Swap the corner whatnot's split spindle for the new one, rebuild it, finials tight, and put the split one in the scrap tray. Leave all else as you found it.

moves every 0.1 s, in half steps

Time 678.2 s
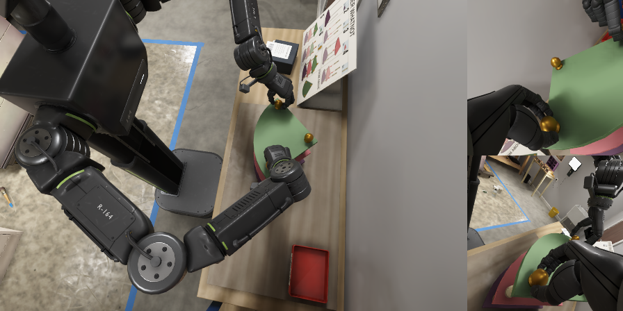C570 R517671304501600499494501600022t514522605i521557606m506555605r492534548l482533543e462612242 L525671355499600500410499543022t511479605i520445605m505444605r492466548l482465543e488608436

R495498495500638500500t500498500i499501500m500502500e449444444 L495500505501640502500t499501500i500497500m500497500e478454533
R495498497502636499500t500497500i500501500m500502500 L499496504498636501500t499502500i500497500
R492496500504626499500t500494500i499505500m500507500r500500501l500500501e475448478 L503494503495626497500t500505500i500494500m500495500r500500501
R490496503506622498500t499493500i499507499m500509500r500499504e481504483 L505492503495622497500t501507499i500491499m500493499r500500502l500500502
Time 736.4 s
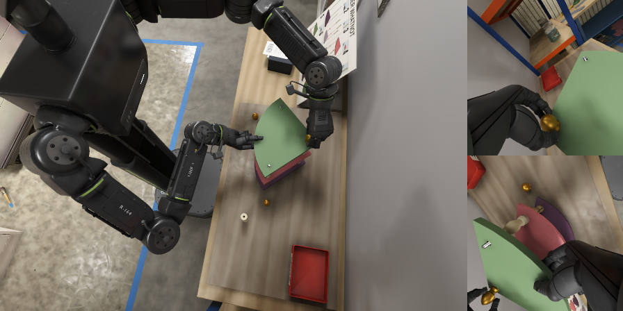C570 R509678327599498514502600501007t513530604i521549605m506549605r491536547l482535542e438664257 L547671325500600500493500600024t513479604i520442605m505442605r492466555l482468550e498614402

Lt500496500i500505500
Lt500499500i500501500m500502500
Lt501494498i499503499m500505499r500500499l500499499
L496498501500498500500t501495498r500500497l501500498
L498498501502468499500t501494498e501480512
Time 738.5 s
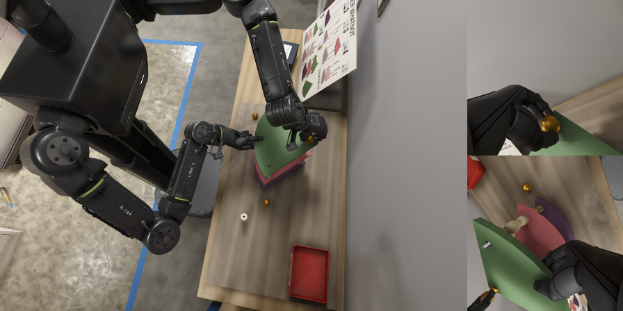C570 R509678327599498514502600501007t514530604i521549605m506549605r491536547l482535542e438665257 L547671324500600501400500494023t512479605i520444605m505444604r492466548l482466543e498597389

L493498504498640501500t500502500i500498500m500497500
L493498504498640501500t500507500i500492500m500493500r500500501l500500501
L497498503498632501500i500491500m500493500r500500502l500500503
L501496502498624499500t501500500i500496500m500499500r500499504l500501504
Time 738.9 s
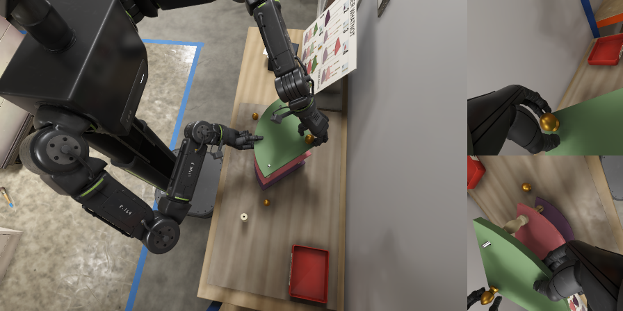C570 R509678327599498514502600501007t514530604i521549605m506549605r491536547l482535542e438664257 L546671325499600502424498565034t512484605i520437605m505438605r492466549l482467544e498599403

L502494499496620499500t501498500i500501500r500500504
L502496499496622499500i500501500m500500501r500501504l501500504
L498498501494604502500t500494500i500504501m500504501r500501504
L496498499494570502500i500504500m500504500
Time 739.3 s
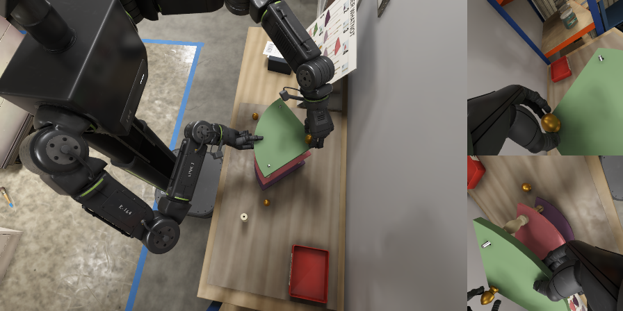C570 R509678327599498514502600501007t514530604i521549605m506549605r491536547l482535542e438664257 L547671325500600502479498598032t512482605i520437605m505438606r492467554l482467549e498611404

Lt500495500m500506500l500500501
Lt500495500i500506500m500506500
Lt500496500
Lt500501500i500504500m500500499
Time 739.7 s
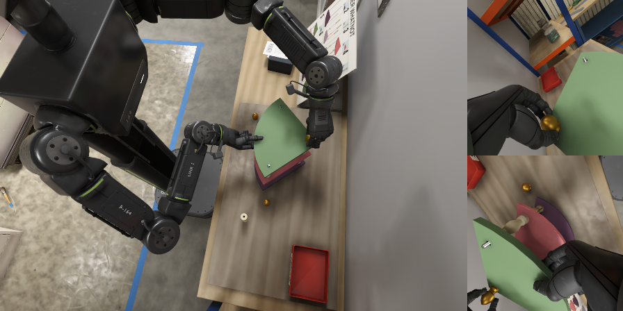C570 R509678327599498514502600501007t514530604i521549605m506549605r491536547l482535542e438665257 L546670324500600500494500600022t512477605i520443606m505443606r492466556l482467550e498614402

Lt500498500i499501500m500503499
Lt501493498i499503499m500505498r500500499
L498500501499492498500t501489497i499504499m500507498r500500497l500500498
L498500501502454499500e502470516
L499498498502416499500l501500498
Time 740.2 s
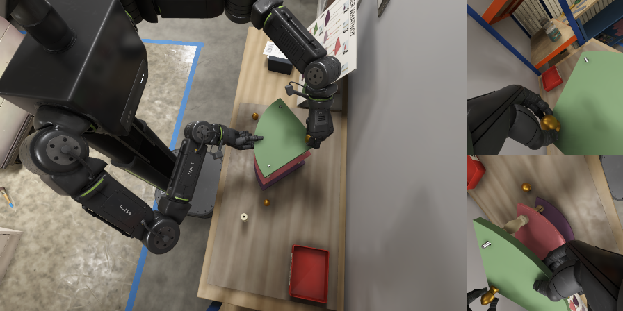C570 R509678327599498514502600501007t514530604i521549605m506549605r491536547l482535542e438665257 L546671324500600500492500600020t512477605i520444605m505444606r492466554l482467549e498613403

L499498498500390500500r500500498l501500498
L498498499498386499500t500489497i499505499r500500498e502420491
Rt501519493 L498498499498382499500t500488497m500506498r500500498l500500498
L499498496498374499500t501487496i499506498m500506498r500500498l500500498
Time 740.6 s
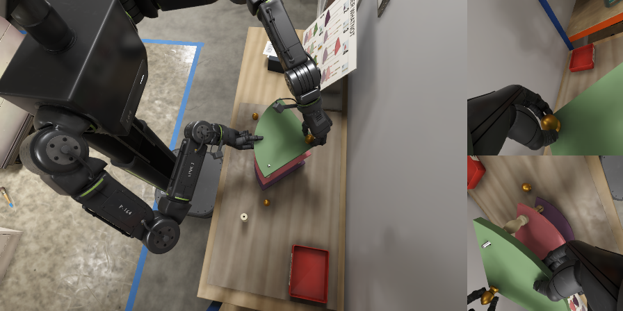C570 R509678327599498514502600501007t514530604i521549605m506549605r491536547l482535542e438665257 L547671324500600502440498580020t512477604i520444605m505445605r492467552l483467547e498600403

L501498498497364497500r500500498
L503498497497358497500r499500498l500500498
L504496499499356496500t503487497i499505499r499500498e495508402
L502498499499356496500e488508385
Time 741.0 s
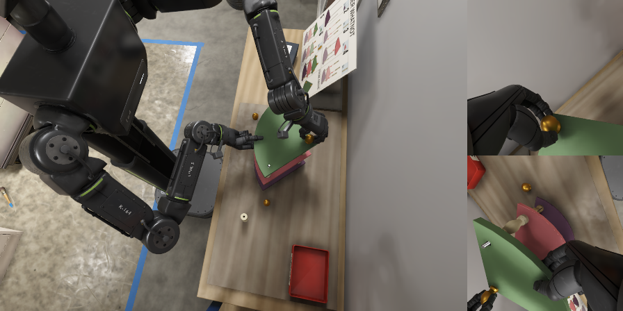C570 R509678327599498514502600501007t513530604i521549605m506549605r491536547l482535542e438665257 L547671324499600500402499519020t511478604i520445605m505445605r492467549l482467545e498599393

L500496500501380498500e484502390
L498498499501422498500i500502499r500499499l500499499
L496498501502484499500t502492499i500501500m500502500
L495498504500550500500t501500500i500500499m500501500r500500501l500500501
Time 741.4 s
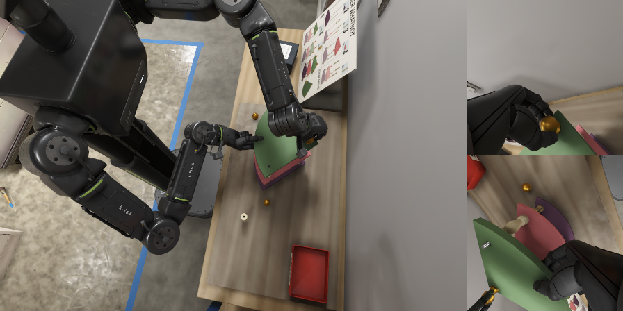C570 R509678327599498514502600501007t513530604i521549605m506549605r491536547l482535542e438665257 L547671324500600500408501461020t510478605i520446605m505446605r492466548l482466544e496599380

L493500506501600502500t501502500i500499500m500500499r500501501l500501501e513496590
L493500506501628502500t500502500i500498500m500499499
L493500504501638502500t499502500m500497500
L493498504498642501500t500503500i500497500m500497500
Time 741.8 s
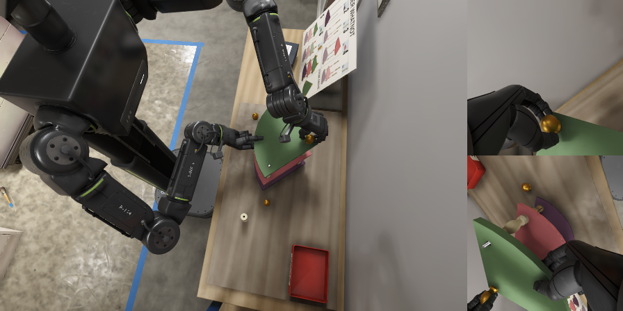C570 R509678327599498514502600501007t513530604i521549605m506549605r491536547l482535542e438664257 L547671324500600501402499519024t511481605i520443605m505444605r492467549l482467544e498598394

L492498502498638501500t501507500i500491500m500491500r500500501l501500501
L496496501498630499500t501505500i499490500r500500502l501501502
L500496500496622499500t501500500i500496500m500498500r500499504l500499503
Rt502519492i497490496m499491496 L502494499496622499500i500502500l500500503
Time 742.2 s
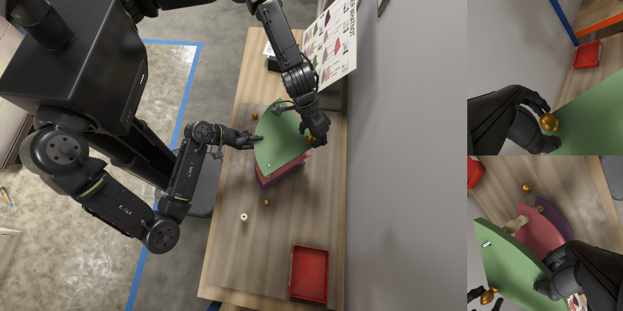C570 R509678327599498514502600501007t513530604i521549605m506549605r491536547l482535542e438665257 L546671325500600503440498580038t512486605i520434605m505436605r492467551l482468546e498602404

L502496499496622501500t501494499i500502500m500502500r500499504l500500504
L498496501494594502500t501493500i500505500m500505500
L496498499494558502500i500504500m500505500r500500502
L496498499496526499500t500496500i500504500
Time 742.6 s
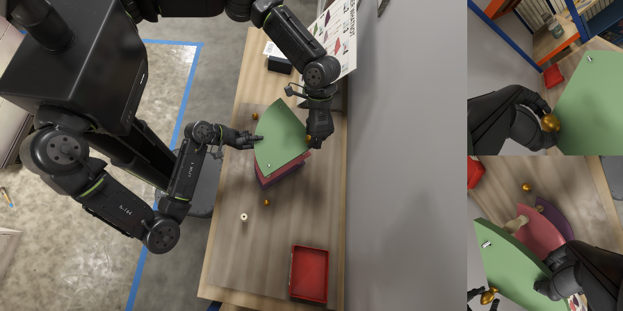C570 R509678327599498514502600501007t513530604i520549605m506549605r491536547l482535542e438665257 L547671324500600501490499599026t513479605i520439605m505442605r492466555l482468550e498614402

Lt500495500i500504500m500505500
Li500504500m500501500
Lt500501500i500504500
Lt500498499i499500500m500502499
Lt500493498i500502499m500505498
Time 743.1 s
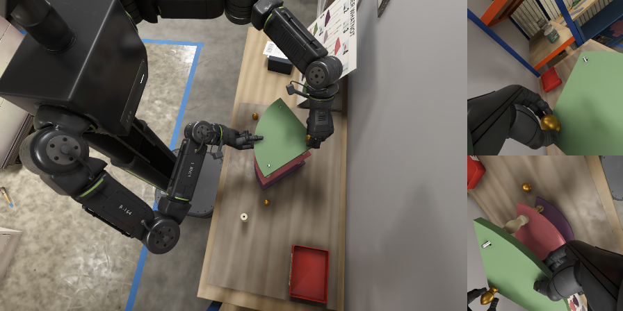C570 R509678327599498514502600501007t513530604i520549605m506549605r491536547l482535542e438665257 L547671324500600500494500600023t513478605i520443605m505443606r492466555l482468550e498614401

L496498501502482499500t501489497i499503499m500506498r500500498l501500498
L498498501502442499500e502454520
L498498499502406499500r500500497
L498498499498388499500t501490497i500504499l501500498
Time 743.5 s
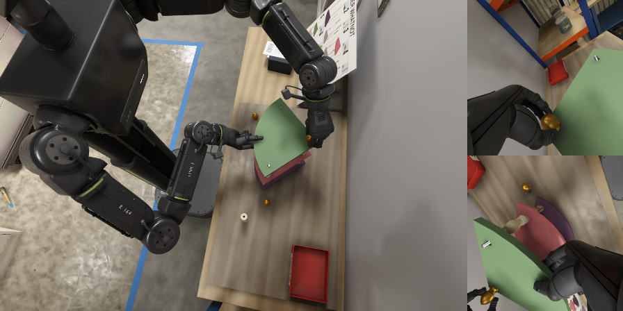C570 R509678327599498514502600501007t513530604i520549605m506549605r491536547l482535542e438664257 L547671324500600502471498596020t513476604i520443605m505444605r492466553l483468548e498609404

L495498497498384499500t500488497i500505499m500505498r500500498e501428487
L497498497496378499500t500487497m500506498r500500498l500500498
L499498496498370499500i499505499r500500498l500500498
L501498498497362497500t502487497r500500498e501490429
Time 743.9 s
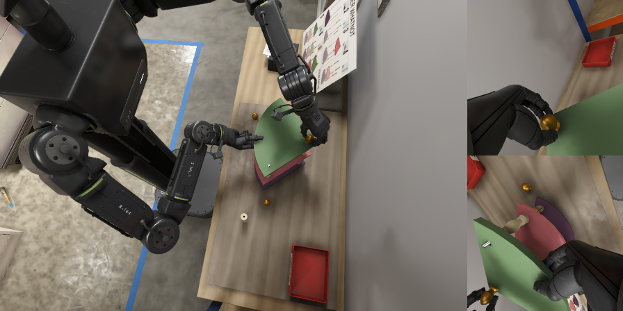C570 R509678327599498514502600501007t513530604i520549605m506549605r491536547l482535542e438664257 L546671324499600502418498558020t512476604i520444605m505444605r492467551l483467546e498599401

L501498498497358497500r500500498l500500498
L502498499499356496500e494508396
L502498499499358498500e485506382
L498498501501390498500t503486496i499503499r500499499l500499499
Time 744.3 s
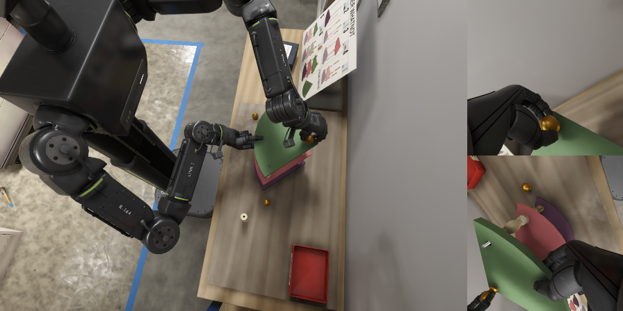C570 R509678327599498514502600501007t513530604i520549605m506549605r491536547l482535542e438664257 L547671324500600500400500494020t511477605i520445605m505445605r492467549l482467544e498599387

L496498501501436498500t503488497i499502500m500504499
L496498501502506499500t502495499i500501500m500502500
L495498504501568502500t500501500i501500500m500500499r500501501l500501501
L495498505501612502500t500501500i500499500m500499500
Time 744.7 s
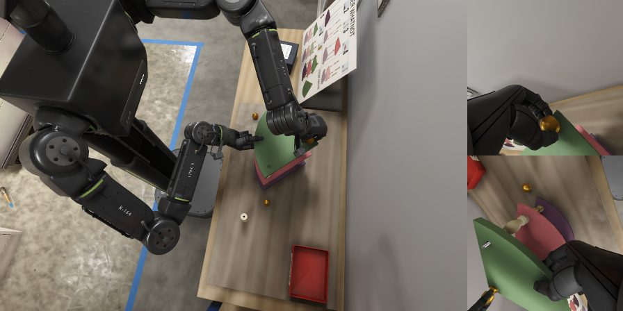C570 R509678327599498514502600501007t513530604i520549605m506549605r491536547l482535542e438664257 L547671323501600500406501465021t511478605i520444605m505444606r492466548l482466544e497598383

L493500506501632502500t500501500i500498500m500498500
L493498506500640500500t500502500i500497500m500497500
L493498504501642502500t500505500i500495500m500495500
L494496502498636501500t500508500i500491500m500493500r500500502l500500501
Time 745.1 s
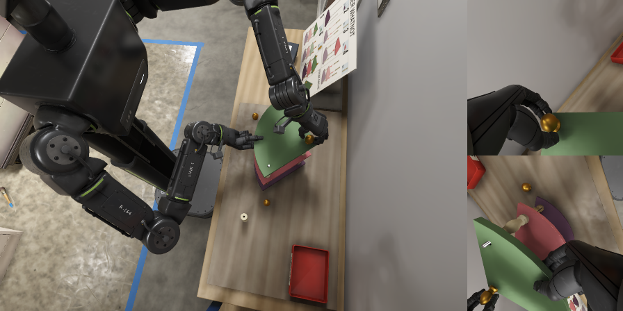C570 R509678327599498514502600501007t513530604i520549605m506549605r491536547l482535542e438664257 L546671324499600502410499543027t512481605i520441605m505441605r492467549l482468545e498598399

L498496501496626499500t501506500i500491500m500494500r500499504l500499503
L502494499496620499500t501500500i500499500m500501500
L502496501496622499500t501497500i500504500m500502500l500500503
L500496500496616501500t500492499i500504500m500504500r499500503l500500503
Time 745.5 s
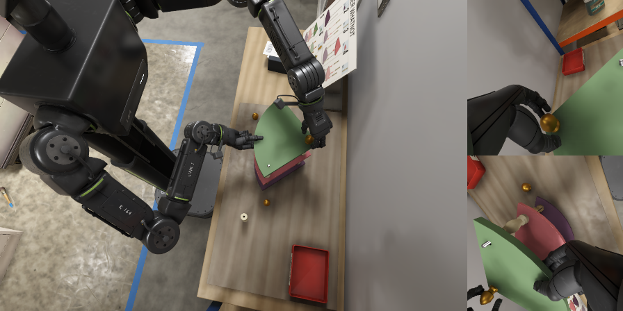C570 R509678327599498514502600501007t513530604i520549605m506549605r491536547l482535542e438665257 L546671324500600503450498587037t512485605i520435605m505438605r492466553l482467547e498606405

L498498501494584502500t500493499i500505500m500505500
L496498499496548499500t500494500i500505500m500505500
L496498499498520499500m500505500
Lt500497500i500505500m500501500
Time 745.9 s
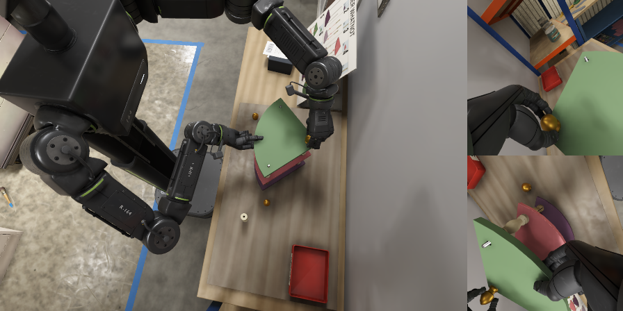C570 R509678327599498514502600501007t513530604i520549605m506549605r491536547l482535542e438665257 L547671324500600500493500600023t512478605i520442605m505443605r491466555l482467550e498614401

Lt500501500i500505500
Li500503500m500499500
Lt500495499i499501500m500504499
L497498503500498500500t501491498i499503499m500505499r500500498l501500498
L498498501500470500500t501493499i499502499m500504499e501482512
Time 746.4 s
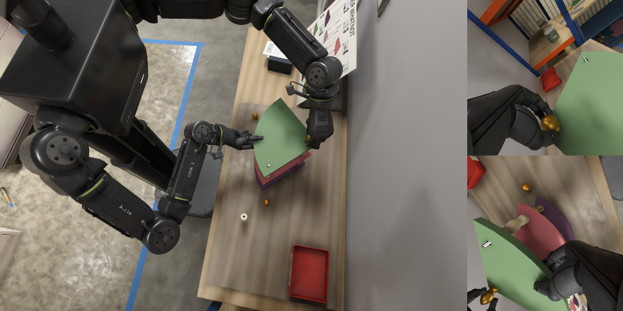C570 R509678327599498514502600501007t513530604i520549605m506549605r491536547l482535542e438665257 L547671324500600500494500600022t512478605i520443606m505443605r491466555l482467550e498614401

L498498501502430499500t501493499i500503499m500504499r500500497
L499498498500398500500t501492498i500504499m500505498l501500498
L498498499498386499500t501491498r500500498
L497498497496384499500t501490497i499505498m500505498r500500498l500500498e500428479
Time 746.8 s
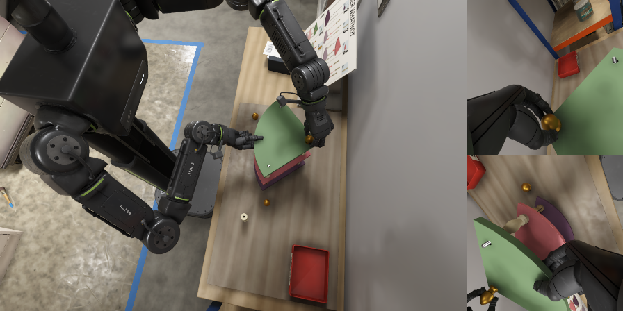C570 R509678327599498514502600501007t513530604i520549605m506549605r491536547l482535542e438665257 L547671324500600502459498591020t512477605i520444605m505444605r491467553l482467547e498604404

L497498497498376499500t501489497i499506499r500500498l500500498
L499498496498368499500i499506498r500500498
L501496498497360497500t503489497m500505498r500500498l500499498
L503496497499358496500r500499498e497510409
